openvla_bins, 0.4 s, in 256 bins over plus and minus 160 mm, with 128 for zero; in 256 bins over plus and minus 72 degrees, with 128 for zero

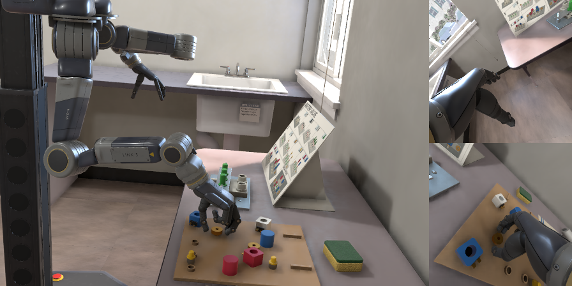R 6 218 1142, -8 96 28, 100 8 -1, 40, tips 15 19 124, 23 74 125, 6 74 125, -10 40 66, -21 39 59. L -276 -190 1829, -8 96 28, -99 -4 -12, 96, tips 15 12 123, 21 -106 124, 4 -106 125, -13 -107 122, -28 -104 102. Base. Camera 556, 8 -96 -28

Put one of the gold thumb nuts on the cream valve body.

128 129 128 128 128 128 84 128 132 128 128 125 128 128 125 128 128 128 128 128 128 128 128 128 128 128 128 128 255 128 128 128 128 128 128 128 128 128 128 128 128 128 128 128 128 128 128
